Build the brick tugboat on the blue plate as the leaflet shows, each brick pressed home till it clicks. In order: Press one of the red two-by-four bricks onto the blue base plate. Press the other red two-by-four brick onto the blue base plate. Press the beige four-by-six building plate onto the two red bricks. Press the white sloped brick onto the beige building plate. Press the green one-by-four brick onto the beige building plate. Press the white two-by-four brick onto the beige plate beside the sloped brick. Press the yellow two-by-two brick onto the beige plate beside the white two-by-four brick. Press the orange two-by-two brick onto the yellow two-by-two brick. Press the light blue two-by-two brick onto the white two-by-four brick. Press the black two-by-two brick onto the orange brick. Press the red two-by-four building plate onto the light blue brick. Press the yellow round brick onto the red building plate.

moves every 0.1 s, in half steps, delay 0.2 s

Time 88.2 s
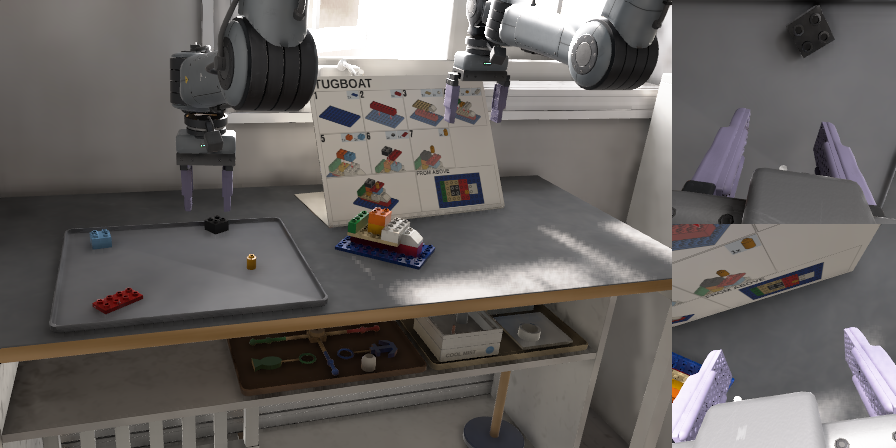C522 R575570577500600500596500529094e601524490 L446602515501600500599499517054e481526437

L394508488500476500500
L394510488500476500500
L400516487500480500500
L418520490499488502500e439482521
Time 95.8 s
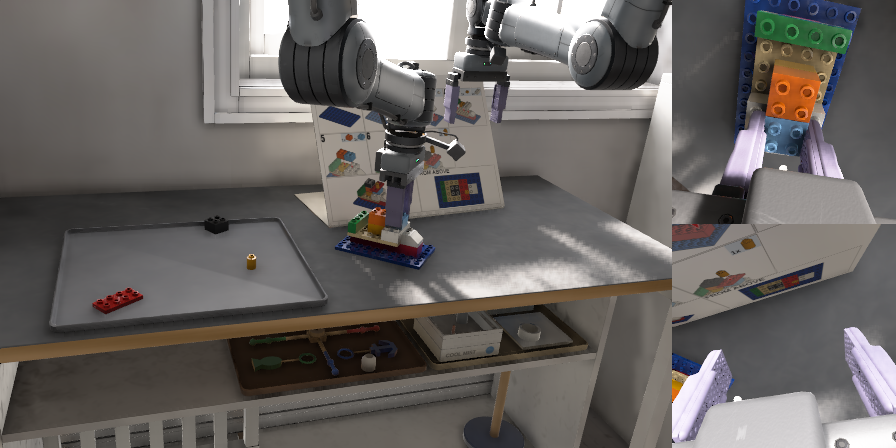C522 R575570577500600500596500529094e601524490 L535605522500600500542500591030e501526442

L502496501
L500482500
L493466502
L465460507500502500500
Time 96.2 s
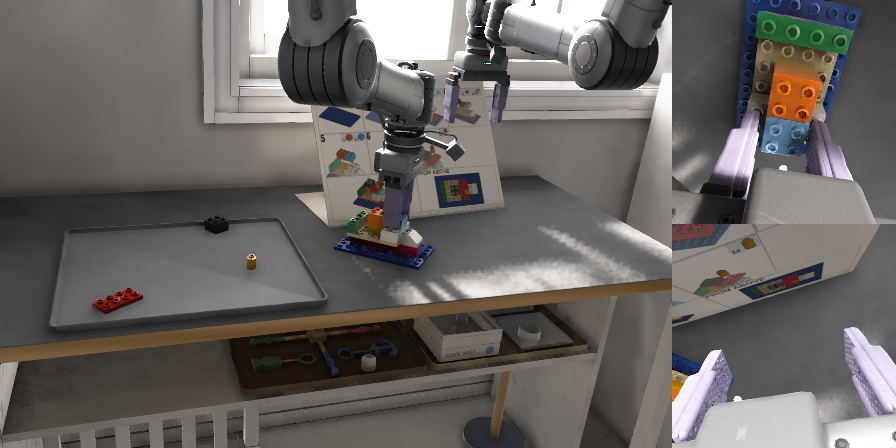C522 R575570577500600500596500529094e601524491 L535604522500600500542500591040e500526442

L436464510500504500514
L412482513500508500500
L402500515499512502500
L399508516499512502500
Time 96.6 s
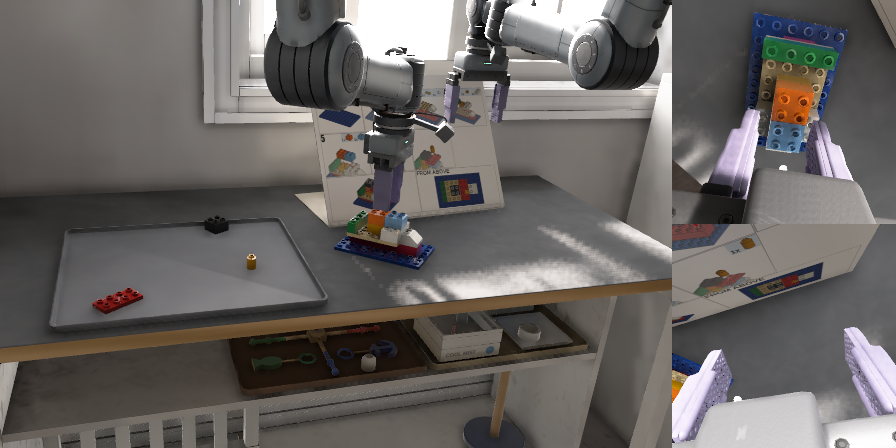C522 R575570577500600500596500529094e601524490 L525596523500600500544500590040e495527439

L396510516500512500500
L396512516500512500500
L398514517500512500500
L396514519502512501500
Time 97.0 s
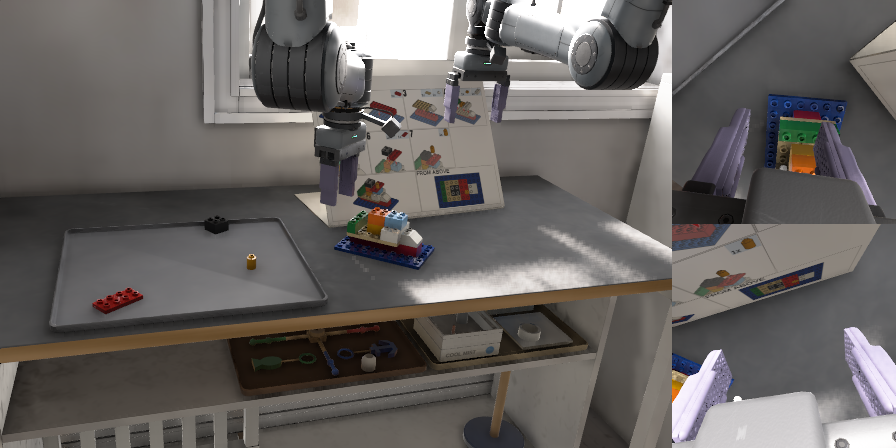C522 R575570577500600500596500529094e601524490 L502598527500600500552500585054e492527439

L398514517502512501500
L396516516500512500500
L398514517500512500500
L399516516500512500500e463496534
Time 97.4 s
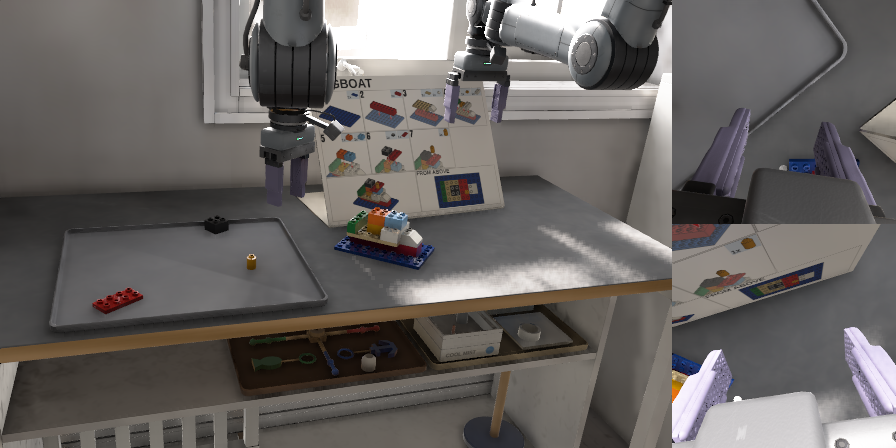C522 R575570577500600500596500529094e601524490 L479601530500600500560500580054e489526444

L403522514502512501500e457492534
L421526511e466492534
L450528509500502500500
L475522505
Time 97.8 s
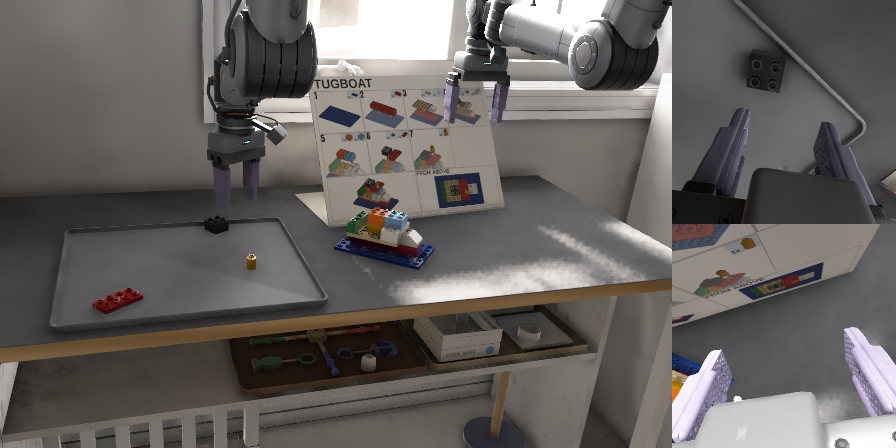C522 R575570577500600500596500529094e601524490 L458606534500600500567500575054e482525451

L492514501
hold
hold
hold
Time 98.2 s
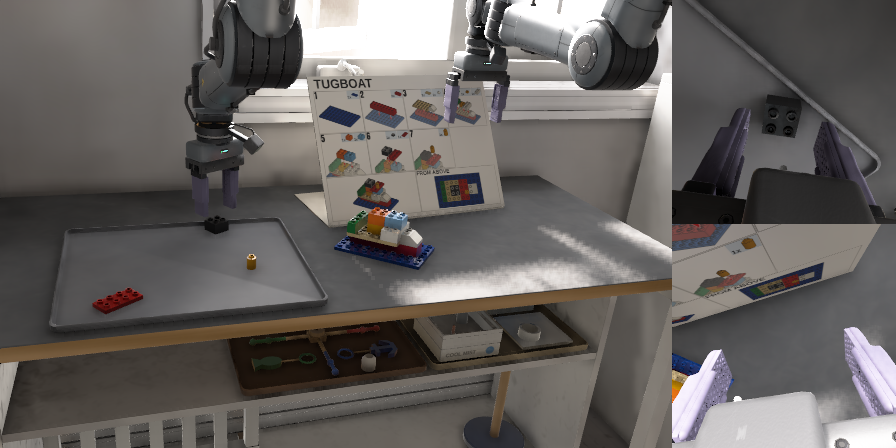C522 R575570577500600500596500529094e601524490 L453610534501600500567500574054e480524454

L500512497500500500490
L501522496500498500500
L500528497
L498526499500498500500
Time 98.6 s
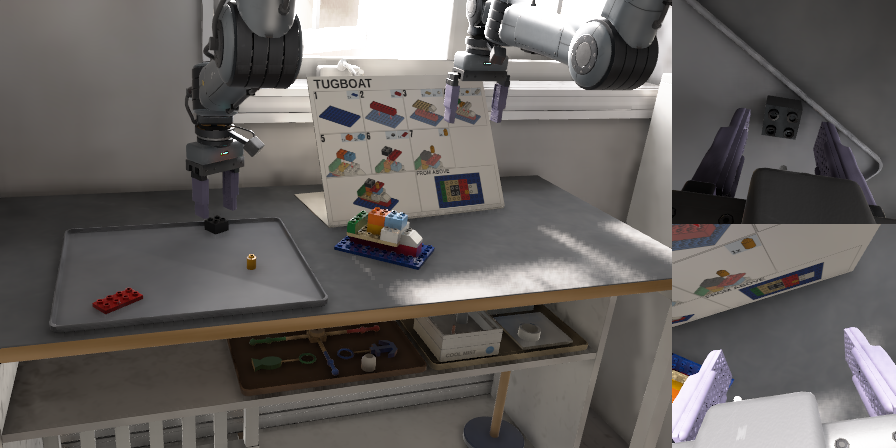C522 R575570577500600500596500529094e601524491 L453612534500600500567500574054e479524454

L500516500
hold
hold
L500500500500500500460
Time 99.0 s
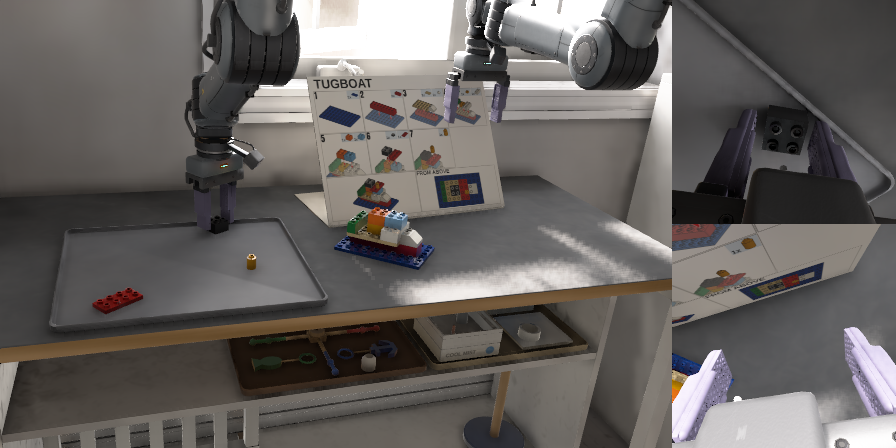C522 R575570577500600500596500529094e601524491 L453616534500600500566500575044e479523456

L500500500500500500460
L500500500500500500469
hold
hold
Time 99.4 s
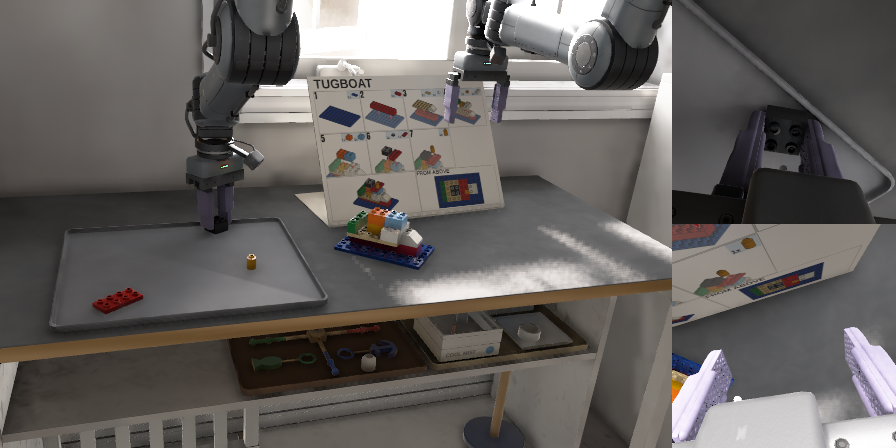C522 R575570577500600500596500529094e601524491 L453616534500600500566500575030e479523456

hold
L501480498
L508458497
L535444496500496500500
L566440494500494500500
L591450489500490500500
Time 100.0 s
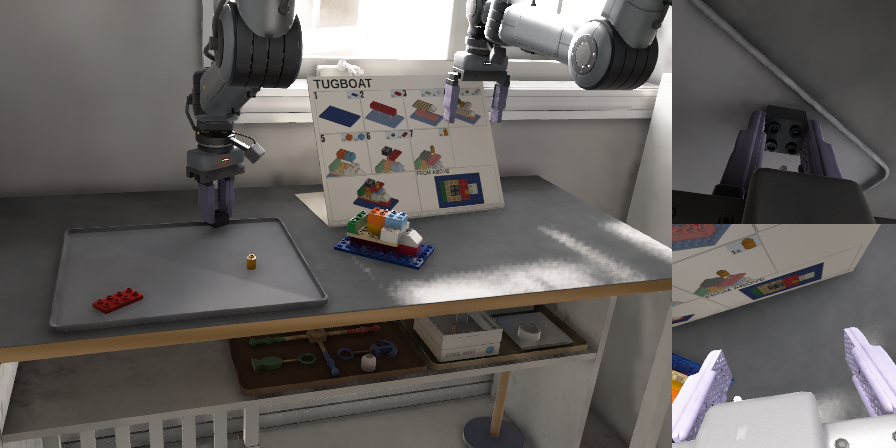C522 R575570577500600500596500529094e601524491 L453612533500600500566500575030e480524453

L601464487499488502500
L607474487499486502500
L608478488498486499500
L608480488500486497500
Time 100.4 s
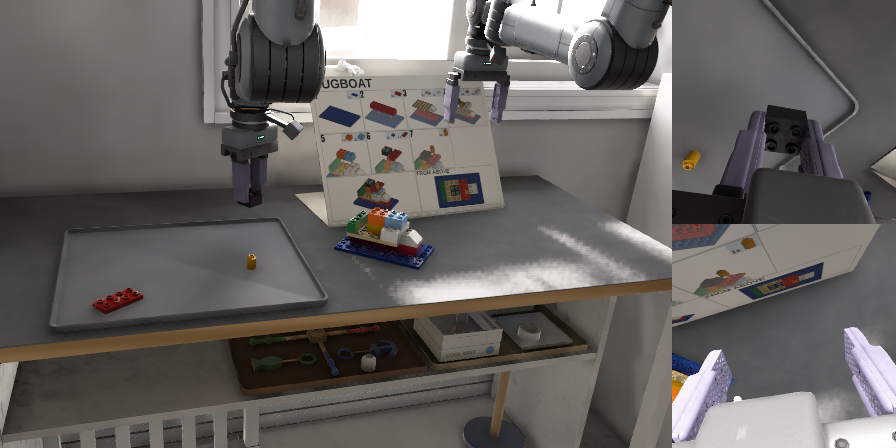C522 R575570577500600500596500529094e601524491 L471601531500600500560500580030e487526444

L608482488500488500500
L607484487500488500500
L607484487500486500500
L608488488500486500500
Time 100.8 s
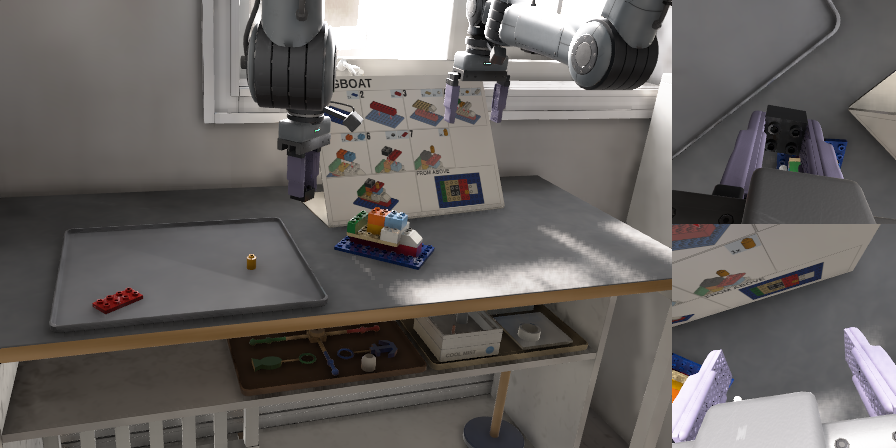C522 R575570577500600500596500529094e601524491 L498595528499600500551500586030e491527439

L604492490500488500500
L584506491500492497500
L562516493500496497500
L534518495
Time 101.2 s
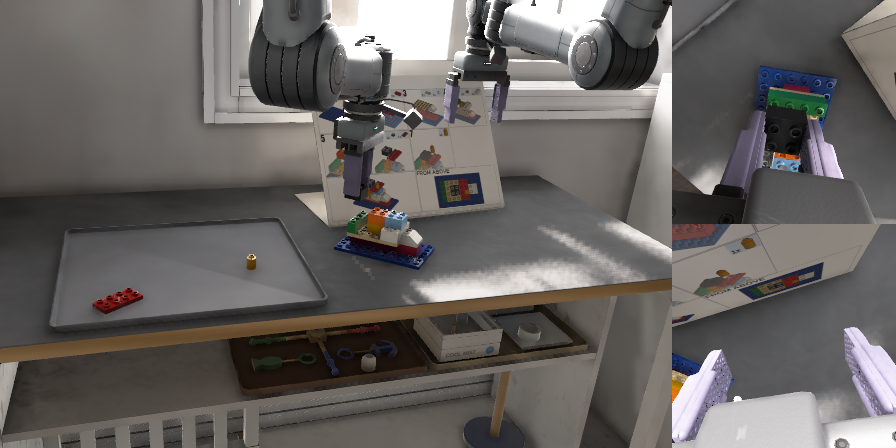C522 R575570577500600500596500529094e601524491 L521593526499600500542500591030e494527441

L510514501
L500506500500500500500
hold
hold
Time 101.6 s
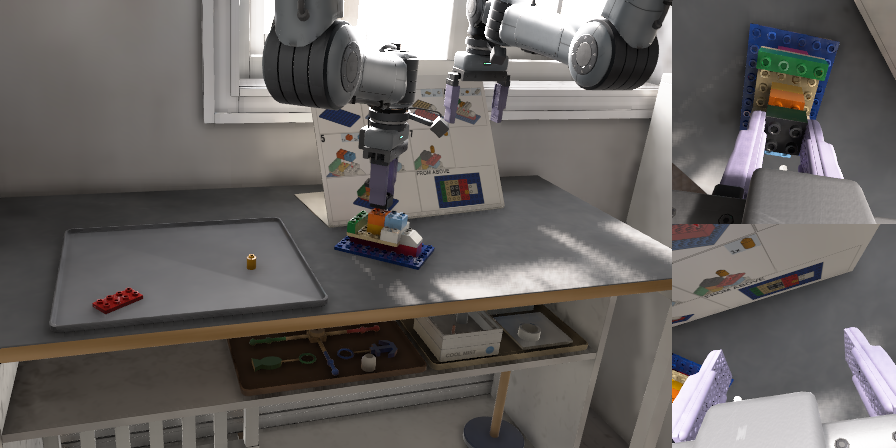C522 R575570577500600500596500529094e601524491 L527597525500600500541500591030e496526442

hold
L499506502
L499510502
L499508502
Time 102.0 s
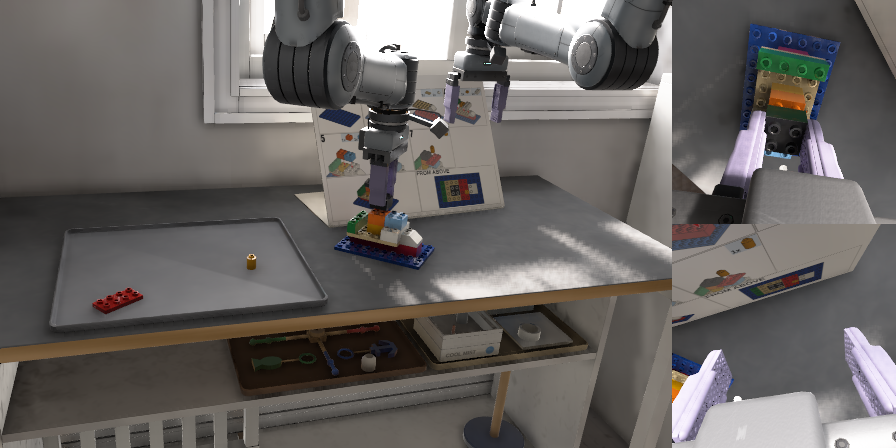C522 R575570577500600500596500529094e601524491 L527597525500600500541500591030e496526442

L497506500
L498504499
hold
hold
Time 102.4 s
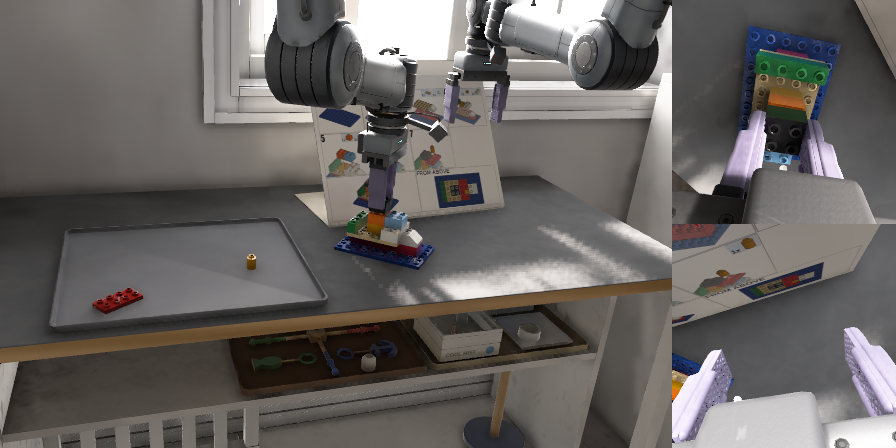C522 R575570577500600500596500529094e601524491 L527599525500600500541500591030e497526442

L498508499
L500514497
L498520496
L498524493
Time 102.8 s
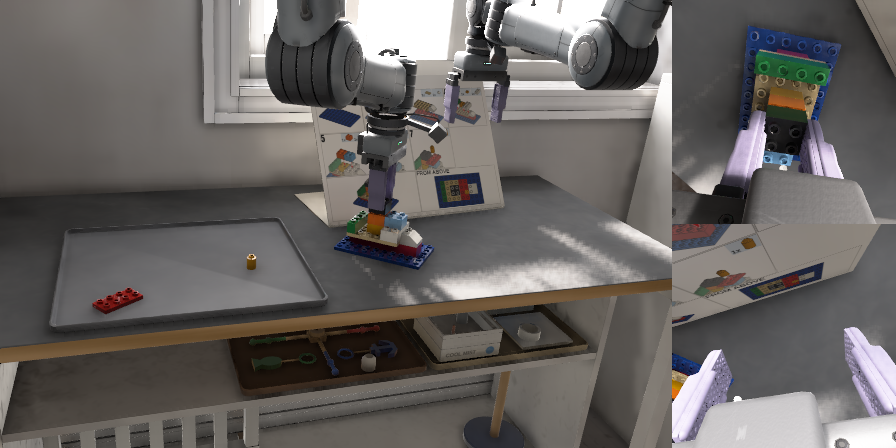C522 R575570577500600500596500529094e601524490 L527599525500600500541500591030e497526442

L498524493
hold
hold
L498512496
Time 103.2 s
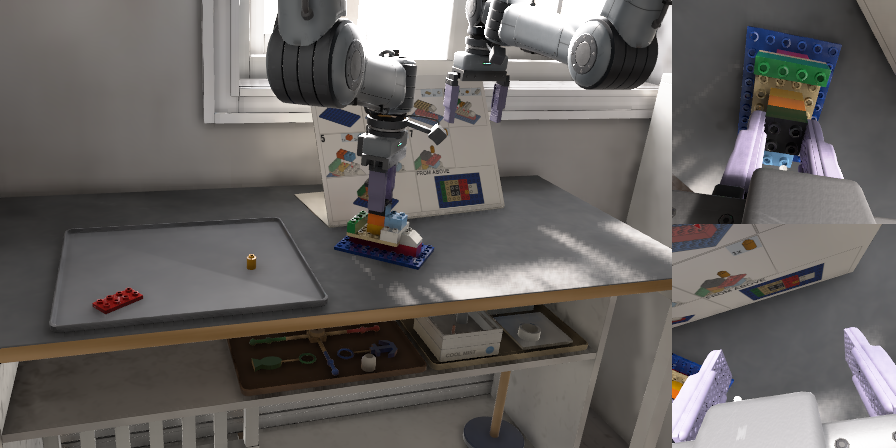C522 R575570577500600500596500529094e601524490 L527600525500600500541500591030e497526442

L497502497500500500510
L498500499
hold
L500500500
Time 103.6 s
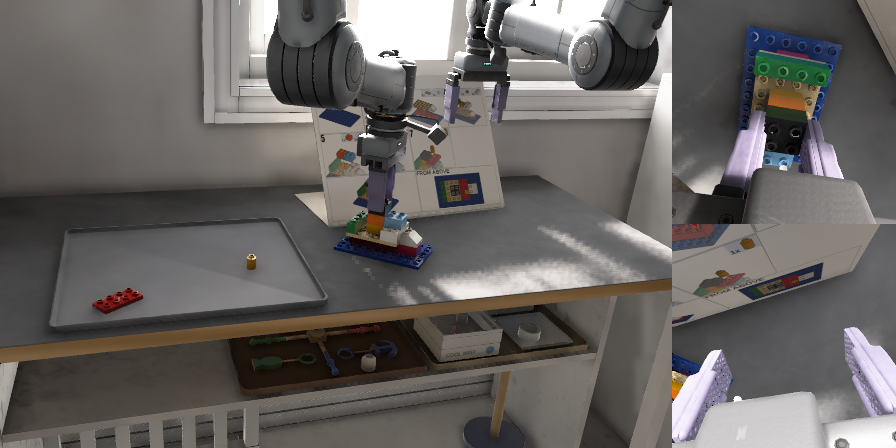C522 R575570577500600500596500529094e601524491 L527600525500600500541500591034e497526442

L500496500
L498482499
L493466496
L469462481
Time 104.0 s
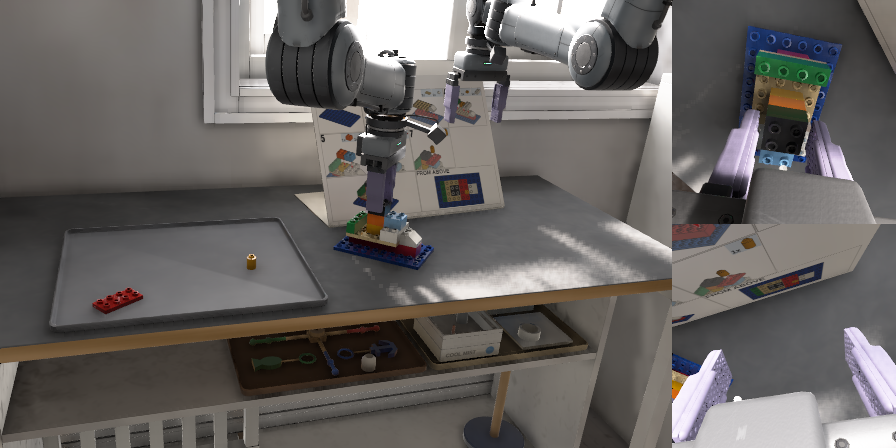C522 R575570577500600500596500529094e601524491 L527598525500600500541500591040e497526442

L444468464499502502540
L424486450499504502540
L415502445500506500540
L412510442500508500540
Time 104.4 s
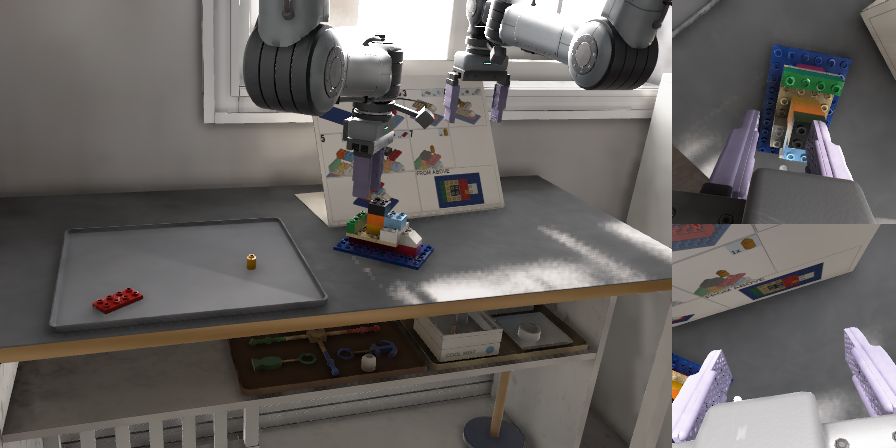C522 R575570577500600500596500529094e601524491 L516591518500600500543500590040e490527433

L414512444500508500536
L415512445500506500500
L415514445500506500500
L414514444499508502500
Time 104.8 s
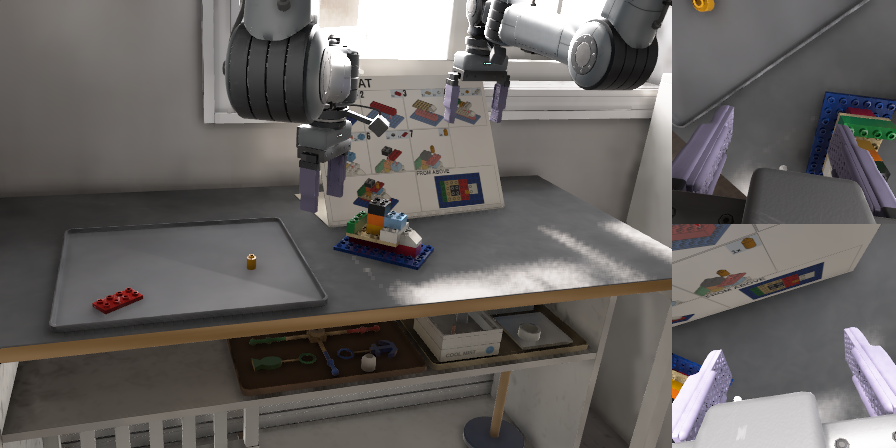C522 R575570577500600500596500529094e601524491 L497594505501600500548500588080e489525416

L414516444499508502500
L413516445502506501500
L414514446502506501500
L414514446499508502500
